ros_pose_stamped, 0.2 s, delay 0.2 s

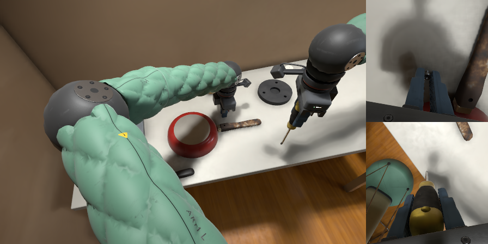R 558 -100 242, 0 0 -100, 79 -61 0, 33. L 803 -43 22, 0 0 -100, -95 30 0, 10. Base. Camera 371 284 716, 56 -19 -81, -44 -89 -10
right_pose: {position: {x: 0.5578, y: -0.0996, z: 0.2424}, orientation: {x: -0.899, y: -0.439, z: 0.000, w: 0.001}}
right_gripper: {position: 0.0329}
left_pose: {position: {x: 0.8033, y: -0.0432, z: 0.0223}, orientation: {x: -0.591, y: 0.807, z: 0.001, w: 0.003}}
left_gripper: {position: 0.0096}
base: {forward: 0.0000, left: 0.0000, turn_left: 0.000}

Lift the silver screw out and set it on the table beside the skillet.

right_pose: {position: {x: 0.5580, y: -0.0994, z: 0.2425}, orientation: {x: -0.899, y: -0.439, z: 0.000, w: 0.001}}
right_gripper: {position: 0.0000}
left_pose: {position: {x: 0.8034, y: -0.0434, z: 0.0218}, orientation: {x: -0.591, y: 0.806, z: 0.001, w: 0.002}}
left_gripper: {position: 0.0236}
